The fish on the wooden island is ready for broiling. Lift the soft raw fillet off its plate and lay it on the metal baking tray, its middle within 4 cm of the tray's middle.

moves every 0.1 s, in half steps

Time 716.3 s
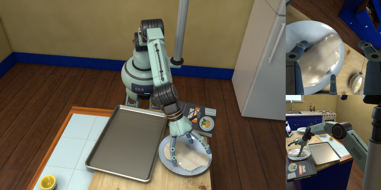C539 R550691401544581461482465408140t500422647i568539646m432539647e509614507

R499504498
R500510500
R500512500
R500512500
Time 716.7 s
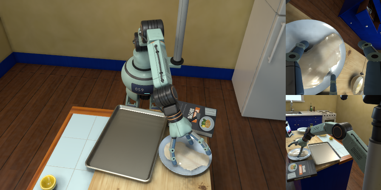C539 R550693401544581461482465408140t500422647i568539646m432539647e509615507

R500512500
R500512500
R500510500
R500500500
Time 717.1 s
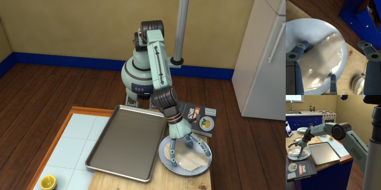C539 R550694401544581461481466408140t500422647i568539646m433539647e509615506

hold
hold
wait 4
R497506500502500499500
R496514501503500498500t500505500i496497500m504498500
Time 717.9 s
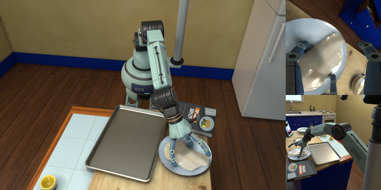C539 R550694401544581461481466408140t500422647i568539646m433539647e509615506

R494518502505500493500
R494522502507500492500t500504501i495497502m503496502
R494524502507500489500t500510502i487493503m510490503
R495526504507498487500t500516502i479488503m516484503
